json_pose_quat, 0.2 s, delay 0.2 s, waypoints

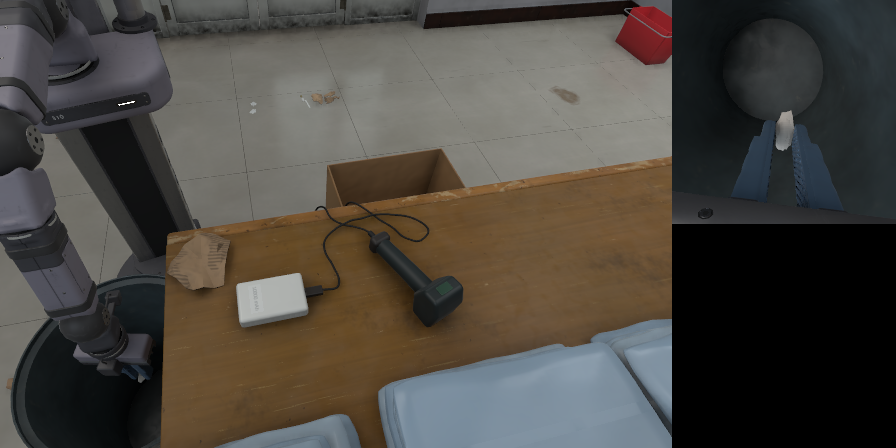R 473 -81 445, 0 0 -100, 42 91 0, 19. Camera 890 161 1357, -54 29 -79, 42 91 4
{"arm": {"position": [0.473, -0.081, 0.445], "rotation": [0.001, 0.215, 0.977, -0.002], "gripper": 0.019}}

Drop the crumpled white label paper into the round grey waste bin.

{"arm": {"position": [0.473, -0.080, 0.446], "rotation": [0.003, 0.214, 0.977, -0.002], "gripper": 0.046}}
